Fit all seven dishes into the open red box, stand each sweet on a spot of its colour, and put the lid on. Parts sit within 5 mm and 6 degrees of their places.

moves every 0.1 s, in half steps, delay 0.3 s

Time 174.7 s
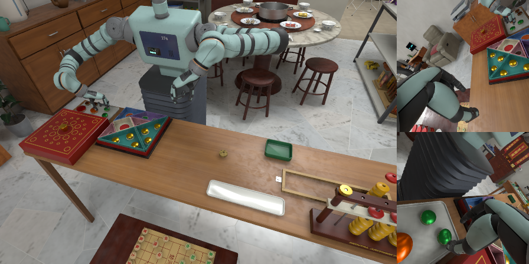C544 R379665464500600500598500520026t512513605i513566606m505537563e335627525 L490609402500600500595500532023t513486604i512435605m505464562e572575448

hold
hold
hold
R500498502 L500498502
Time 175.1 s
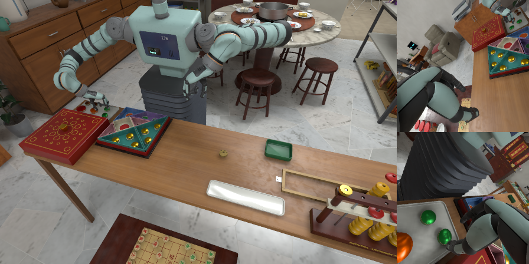C544 R379665464500600500598500520026t512513605i513566606m505537563e335627525 L498604400500600500595500532023t513486604i512435605m505464562e575572453

hold
L498500502
hold
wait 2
R500504502
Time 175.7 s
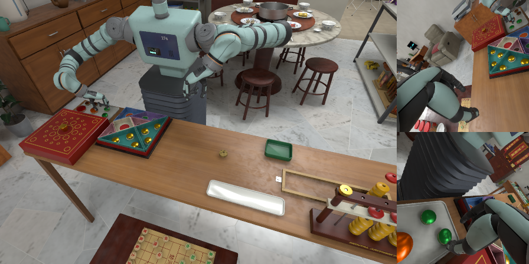C544 R379665464500600500598500520026t512513605i513566606m505537563e335627525 L498605400500600500595500532023t513486604i512435605m505464562e575572453

R500512502
R502522502500500498500
R502530502
R502532502
R500528502t500503500i500497500
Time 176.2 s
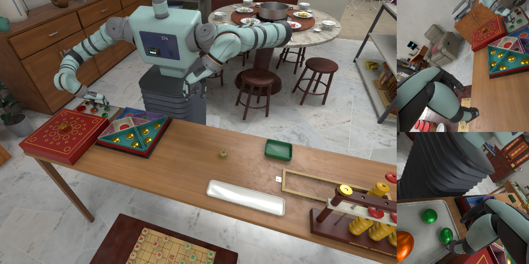C544 R379667464499600500598500520026t512513605i513566606m505537563e335627525 L498605400500600500595500532023t513486604i512435605m505464562e575572453

R502518502t500505500i500495500
R502510502t500505500i500495500
R500504502t500505500i500494500
Rt500504500i500494500
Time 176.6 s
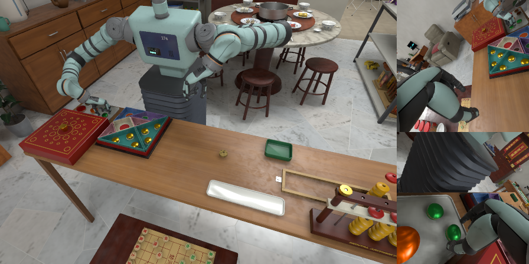C544 R379674464501600500598499520025t513513605i513565606m505537563e336630526 L498605400500600500595500532023t513486604i512435605m505464562e575572453

Rt500505500i500494500
Rt500501499i500498499
Rt500505498i500494498m500500498
Rt501506498m500500497
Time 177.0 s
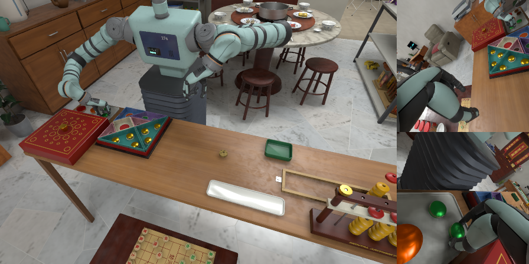C544 R379676464500600500598500520016t513519605i513559606m505536562e337631526 L498605400500600500595500532023t513486604i512435605m505464562e575572453

R500496502t501507499
R500490502m500500497
R500480502i501494499m500500497
R502464502t500506499
R504448501m500500497
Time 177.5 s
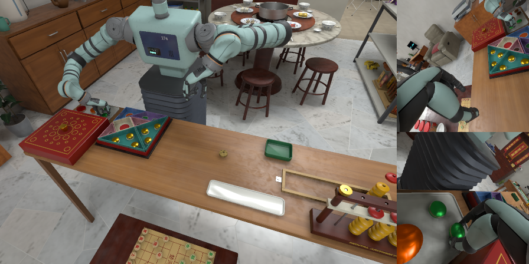C544 R379676464500600500598500520015t513520604i512557605m505537560e337631526 L498605400500600500595500532023t513486604i512435605m505464562e575572453

R514440498
R529442497e502498478
R554454493
R577470488
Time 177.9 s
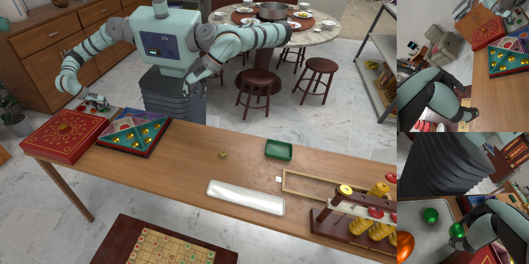C544 R379669464500600500598500520015t513520604i513558605m505537557e335628525 L498605400500600500595500532023t513486604i512435605m505464562e575572453

R598484484
R612492482
R619496481
R619496481
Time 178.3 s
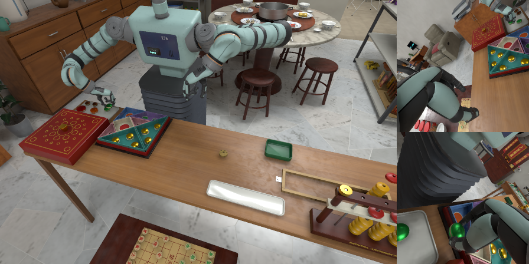C544 R393659462500600500598500520015t513520604i513558605m505537555e337629518 L498605400500600500595500532023t513486604i512435605m505464562e575572453

R618496483e573536429
R616498483e578534432
R608506483
R593514487
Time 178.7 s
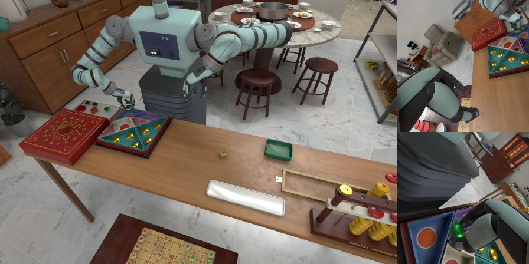C544 R419658457500600501598500520015t513520604i513558605m505537555e348637502 L498605400500600500595500532023t513486604i512435605m505464562e575572453

R568520491
R543522495
R521520497
R506516501
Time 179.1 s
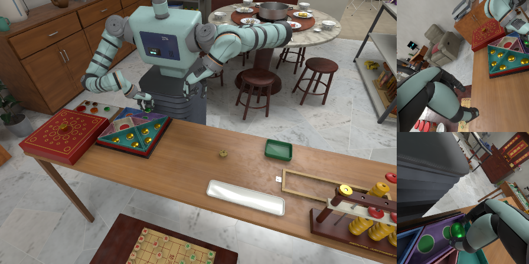C544 R441661454500600501598500520015t513520604i513558605m505537555e365643489 L498605400500600500595500532023t513486604i512435605m505464562e575572453

R500508502498500500500
R500502502498500500500
hold
hold
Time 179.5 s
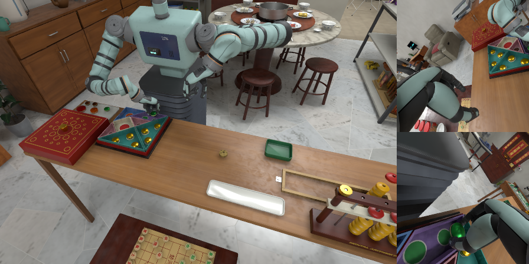C544 R446665453500600501598500520015t513520604i513558605m505537555e370645488 L498605400500600500595500532023t513486604i512435605m505464562e575572453

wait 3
R495496503
hold
hold
R500498502
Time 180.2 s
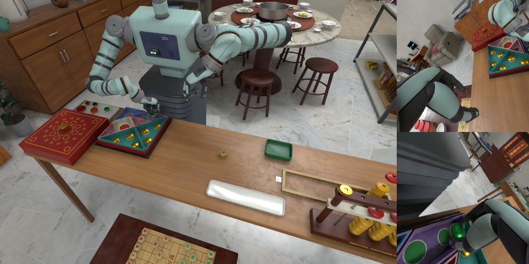C544 R446666453500600500598500520015t513520604i513558605m505537555e370645488 L498605400500600500595500532023t513486604i512435605m505464562e575572453

hold
R500500502
R500502502
R502508502
R502518502
R500524502
